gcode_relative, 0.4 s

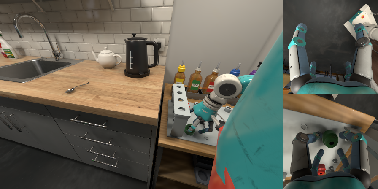R 176 -445 50, 20 11 -97, 98 -2 20, 56, tips 0 -35 123, 34 0 123, 0 34 123, -34 0 123. L 507 315 291, 0 0 -100, 0 -100 0, 126, tips 0 73 123, 73 0 123, 0 -73 123, -73 0 123. Base. Head -47 33. Camera 136 -65 415, 57 -61 -54, -73 -68 0

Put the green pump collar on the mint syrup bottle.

T1 G91 G1 X4.0 Y0.8 Z-22.0 A0.0 B0.0 C0.0 S58.4
T1 M100 (thumb) 0.0 -1.0 0.9
T1 M100 (index) 2.6 0.0 1.0
T1 M100 (middle) 0.0 2.7 1.0
T1 M100 (ring) -2.7 0.0 1.0
